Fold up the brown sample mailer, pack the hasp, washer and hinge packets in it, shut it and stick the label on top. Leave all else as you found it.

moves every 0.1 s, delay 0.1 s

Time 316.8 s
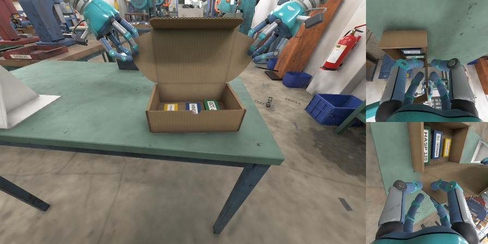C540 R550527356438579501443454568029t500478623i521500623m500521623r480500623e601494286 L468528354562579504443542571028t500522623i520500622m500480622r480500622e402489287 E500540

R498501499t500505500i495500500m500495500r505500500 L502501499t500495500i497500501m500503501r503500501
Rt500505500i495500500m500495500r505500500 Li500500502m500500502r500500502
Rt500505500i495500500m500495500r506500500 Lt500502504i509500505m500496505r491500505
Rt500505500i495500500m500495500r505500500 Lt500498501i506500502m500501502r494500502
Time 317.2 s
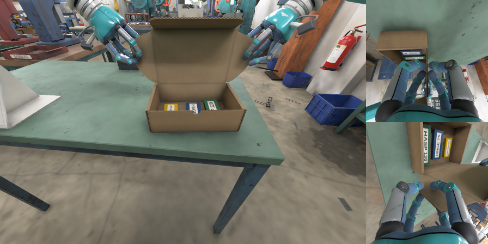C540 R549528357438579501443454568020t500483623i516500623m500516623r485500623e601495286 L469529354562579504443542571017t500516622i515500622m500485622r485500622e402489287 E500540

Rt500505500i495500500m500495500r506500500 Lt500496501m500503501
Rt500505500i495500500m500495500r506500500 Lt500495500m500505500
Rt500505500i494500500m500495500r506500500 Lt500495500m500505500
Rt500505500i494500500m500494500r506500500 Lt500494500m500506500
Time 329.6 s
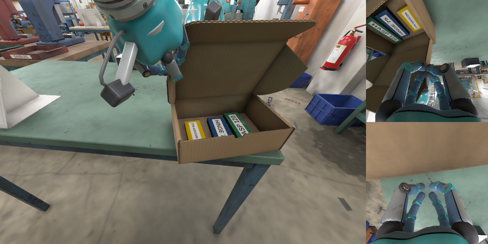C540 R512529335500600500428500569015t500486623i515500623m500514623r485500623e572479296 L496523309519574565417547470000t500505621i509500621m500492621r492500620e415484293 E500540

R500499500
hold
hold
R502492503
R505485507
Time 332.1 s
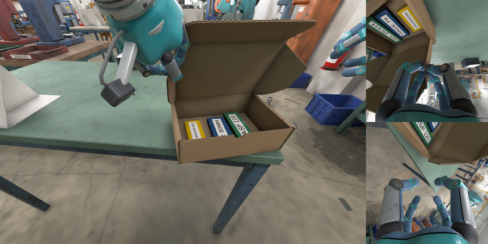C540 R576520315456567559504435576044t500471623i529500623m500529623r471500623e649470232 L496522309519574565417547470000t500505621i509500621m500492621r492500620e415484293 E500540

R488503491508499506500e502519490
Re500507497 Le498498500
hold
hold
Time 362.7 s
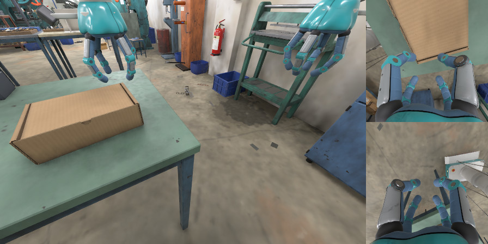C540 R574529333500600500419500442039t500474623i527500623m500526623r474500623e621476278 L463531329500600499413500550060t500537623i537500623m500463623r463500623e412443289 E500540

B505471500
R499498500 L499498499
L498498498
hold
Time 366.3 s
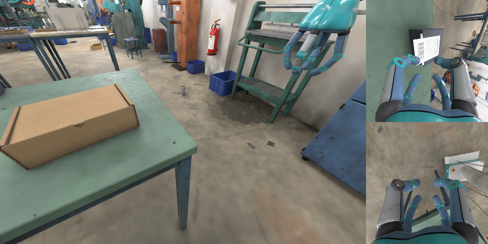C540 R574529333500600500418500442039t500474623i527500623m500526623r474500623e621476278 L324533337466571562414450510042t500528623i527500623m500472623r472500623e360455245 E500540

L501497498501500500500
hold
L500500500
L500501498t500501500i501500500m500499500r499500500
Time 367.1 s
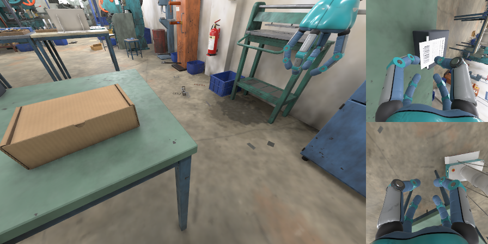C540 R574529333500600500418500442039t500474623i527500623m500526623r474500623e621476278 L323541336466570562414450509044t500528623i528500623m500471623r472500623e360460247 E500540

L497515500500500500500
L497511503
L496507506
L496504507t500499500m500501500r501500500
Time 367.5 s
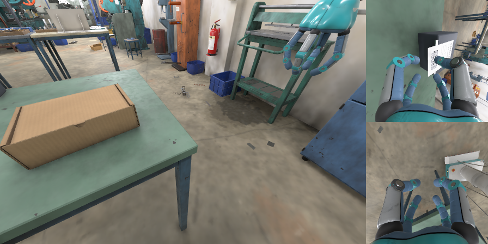C540 R574529333500600500418500442039t500474623i527500623m500526623r474500623e621476278 L321547338466571562414450509044t500528623i528500623m500471623r472500623e361464251 E500540

L496501507t500495498i495500498m500506498r506500498
L496500506t500498500i498500500m500502500r502500500
L497499506t500496499i494500499m500506498r506500498e507501513
L497498505t500501501i501500501m500499501r499500501e506501510
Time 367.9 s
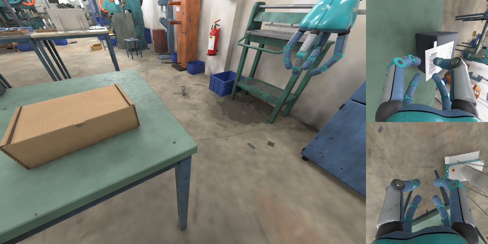C540 R574529333500600500418500442039t500474623i527500623m500526623r474500623e621476278 L320548341466571562414450509037t500525623i525500622m500475622r475500623e364465257 E500540

hold
hold
hold
Lt500496500i497500500m500504500r504500500
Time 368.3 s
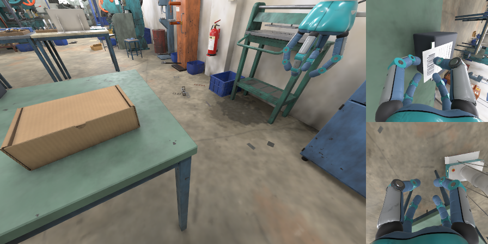C540 R574530333500600500418500442039t500474623i527500623m500526623r474500623e621476278 L319549341466570562414450509039t500526623i526500623m500474623r474500623e365466258 E500540

Lt500495500i496500500m500505500r505500500
Lt500495500i496500500m500505500r505500500
Lt500495500i496500500m500505500r505500500
Lt500495500i496500500m500505500r505500500
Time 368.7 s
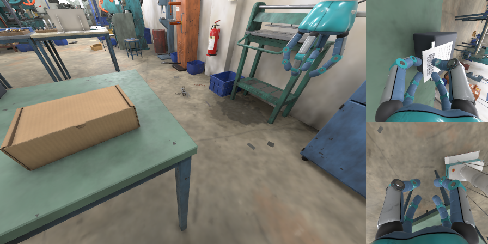C540 R574529333500600500418500442039t500474623i527500623m500526623r474500623e621476278 L319549342466570562414450509029t500521623i522500623m500479623r479500623e365466258 E500540

Lt500495500i496500500m500505500r505500500
Lt500495500i496500500m500505500r506500500
Lt500495500i496500500m500505500r506500500
Lt500495500i496500500m500506500r506500500
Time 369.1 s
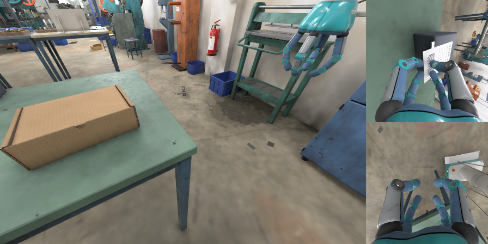C540 R574529333500600500418500442039t500474623i527500623m500526623r474500623e621476278 L319549342466570562414450509017t500515623i518500623m500484623r485500624e365466258 E500540

Lt500495500i495500500m500506500r506500500
Lt500495500i495500500m500506500r506500500
Lt500495500i495500500m500501499r501500499
Lt500495500i500500499
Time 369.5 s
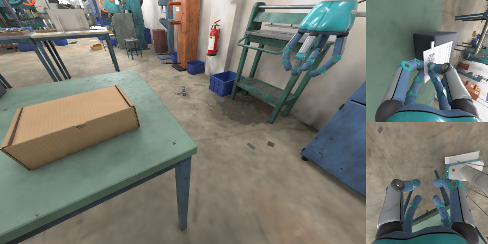C540 R574529333500600500418500442039t500474623i527500623m500526623r474500623e621476278 L319549342466570562414450509007t500509623i515500624m500488624r488500625e365466258 E500540

Lt500495500i500500499
Lt500497498i494500497m500508497r507500497
Lt500493495i487500494m500515493r513500494
Lt500489492i481500490m500521489r518500490
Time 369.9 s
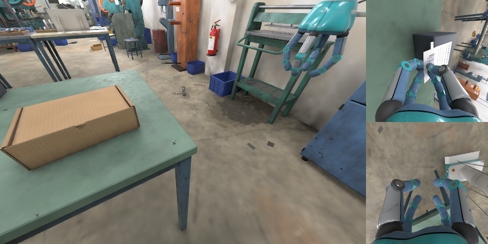C540 R574529333500600500418500442039t500474623i527500623m500526623r474500623e621476278 L319549342465570562414450509006t500507623i515500623m500487624r491500622e365466258 E500540

Lr516500491
hold
hold
hold
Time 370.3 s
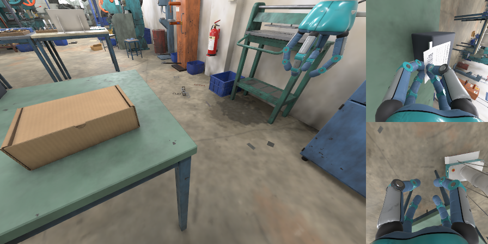C540 R574529333500600500418500442039t500474623i527500623m500526623r474500623e621476279 L319548342465570563414450509003t500506622i512500622m500489623r492500622e365466258 E500540

L501502499
L501500499
L501497499e499499497
L501495498e497499495
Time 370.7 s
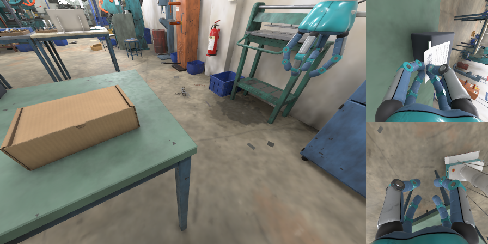C540 R574529333500600500418500442039t500474623i527500623m500526623r474500623e621476278 L319547342465570563414450509001t500505622i510500622m500491623r492500622e365465258 E500540

L501492498t500491494i486500492e497497494
L501488497i487500493e497494494
L502485496m500514491e495494492
L501482497t500492495i491500495m500511494r512500493e494494488
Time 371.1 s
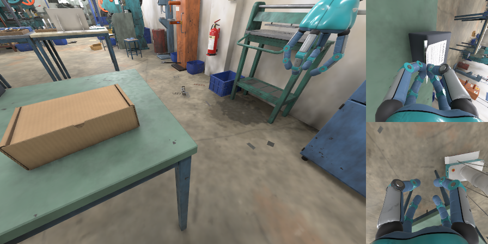C540 R574529333500600500418500442039t500474623i527500623m500526623r474500623e621476278 L319542341466570562414450509000t500506622i508500621m500493622r494500622e363462255 E500540

L501479499t500494497i494500497m500509496r509500495e495492487
L500475499e496489488
L501470498m500509495e495488487
L501467497t500493496e496486486
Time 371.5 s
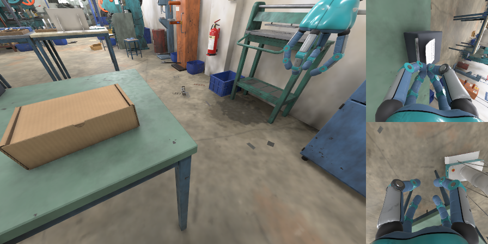C540 R574529333500600500418500442039t500474623i527500623m500526623r474500623e621476278 L319532341466571562414450509000t500506623i508500621m500493622r493500622e361458249 E500540

L501466497e498484487
L501467498e498487488
L501477498
hold
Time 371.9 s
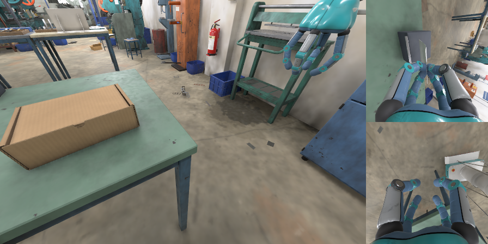C540 R574529333500600500418500442039t500474623i527500623m500526623r474500623e621476278 L320519340466571562414450510000t500506623i508500621m500493622r493500622e360453244 E500540

hold
hold
L521499496500499500500
L543498492
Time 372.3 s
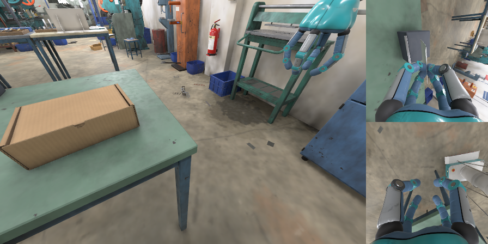C540 R574529333500600500418500442039t500474623i527500623m500526623r474500623e621476278 L323520340466571562414450509000t500506623i508500621m500493622r493500622e360451243 E500540

L551496491500499500500
L551496491500498500500
L550497492
L550497491501499499500
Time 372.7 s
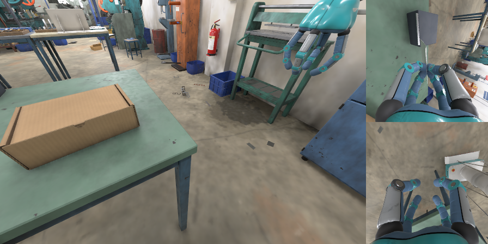C540 R574529333500600500418500442039t500474623i527500623m500526623r474500623e621476278 L345519336464571561414450508000t500506623i508500621m500493622r493500622e359449238 E500540

L550497491501499499500
L550497491500499500500
L551498491500499500500
L551497491500499500500e507496517
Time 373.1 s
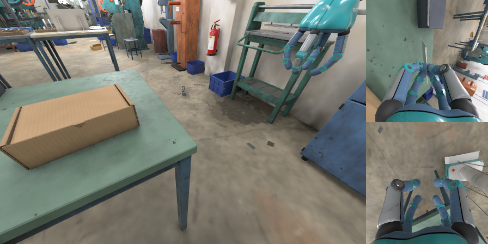C540 R574529333500600500418500442039t500474623i527500623m500526623r474500623e621476278 L367518332463570561414450506000t500506623i508500621m500493622r493500622e360449240 E500540

L550497491500498500500
L550497492
L550498491
L550497491500499499500
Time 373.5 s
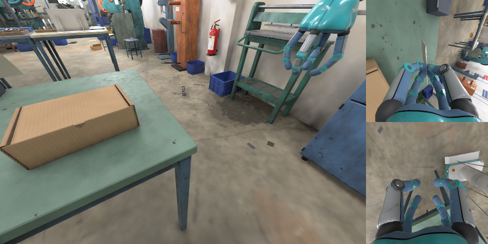C540 R574529333500600500418500442039t500474623i527500623m500526623r474500623e621476278 L389517328462570560414450504000t500506623i508500621m500493622r493500622e364447249 E500540

L551497491500498499500
L551497491e522497535
L550497491499499500500e528496537
L550497491500499500500e531498537
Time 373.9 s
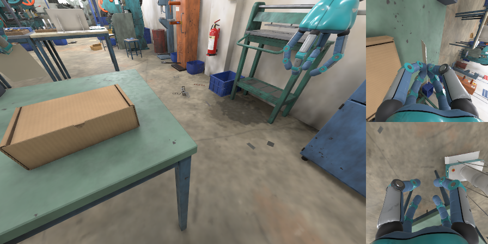C540 R574529333500600500418500442039t500474623i527500623m500526623r474500623e621476278 L411517325461571559413450503000t500506623i508500621m500493622r493500622e373447264 E500540

L550497491500499500500
L550497491500498500500
L550497491
L547497491500499500500i494500497
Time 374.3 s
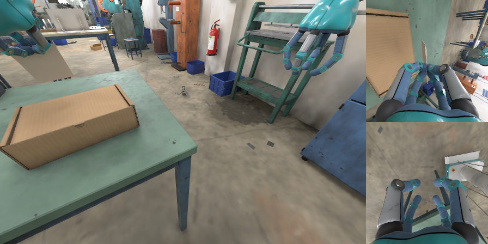C540 R574529333500600500418500442039t500474623i527500623m500526623r474500623e621476278 L433516321460571558414450501000t500506623i508500621m500493622r493500622e389447279 E500540

L529498494
L510499497
L500499499
hold
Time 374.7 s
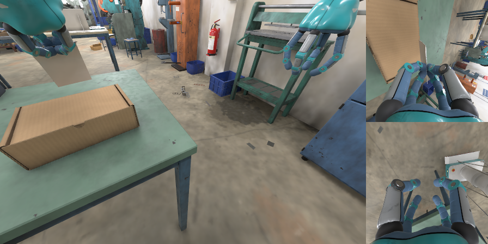C540 R574529333500600500418500442039t500474623i527500623m500526623r474500623e621476278 L440516319459571558413450500000t500506623i508500621m500493622r493500622e396448284 E500540

hold
L501498500
R499498500 B500500502
R498498501 L501499500 B500500504
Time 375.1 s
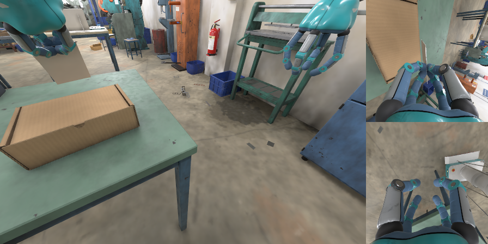C540 R574529333500600500418500442039t500474623i527500623m500526623r474500623e621476278 L440516320459571558413450500000t500506623i508500621m500493622r493500622e396448284 E500540

R497499501500499500500 L501499500 B499500506
R496499500 L502499500500501500500 B499500507
R496498499 L503498501 B500500508
R497498501 L504498503500501500500 B499501509
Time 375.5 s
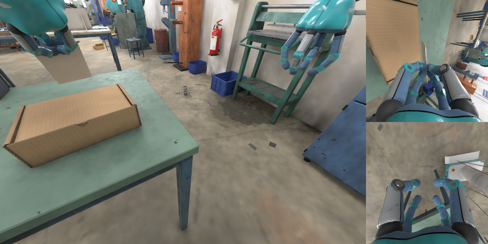C540 R573529334500600500419500441039t500474623i527500623m500526623r474500623e620476279 L441516320460571558413450501000t500506623i508500621m500493622r493500622e396448284 E500540

R497499502500499500500 L505499504500501500500 B499501511
R497498500 L506498502501502500500 B499501512
R497498500 L507498503500502500500 B499502513
R497499500 L508499505500502500500 B499503514
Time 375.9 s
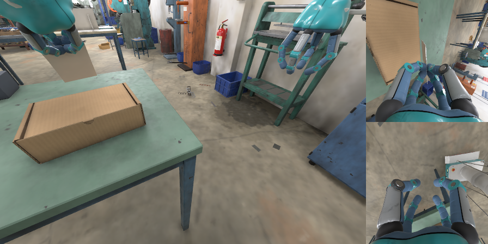C540 R571529335500600500420500441039t500474623i527500623m500526623r474500623e618476280 L444516322461571559414450503000t500506623i508500621m500493622r493500622e398448285 E500540

R496499500500499500500 L508499505500503500500e508499503 B499503515
R496499500 L509499505500503500500e508498503 B498504517
R496498500 L510498506500503500500m500510494 B498504518
R496498500 L510498505500503500500 B499505520
